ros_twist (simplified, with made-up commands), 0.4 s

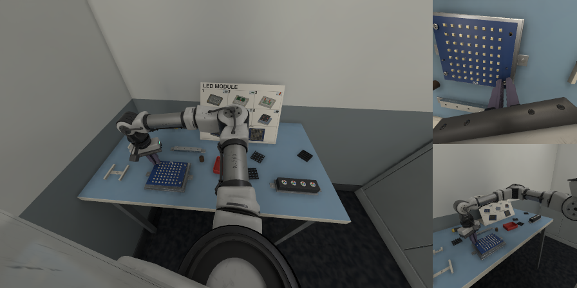R 548 407 41, 3 -11 -99, -52 85 -11, 8. Base. Camera 247 24 579, 66 20 -72, 29 -96 0

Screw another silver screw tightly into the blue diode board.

twist: {linear: {x: 0.000, y: 0.001, z: 0.000}, angular: {x: 0.07, y: -0.24, z: -2.20}}
gripper: {position: 0.006}
cmd_vel: {linear: {x: 0.000, y: 0.000}, angular: {z: 0.000}}
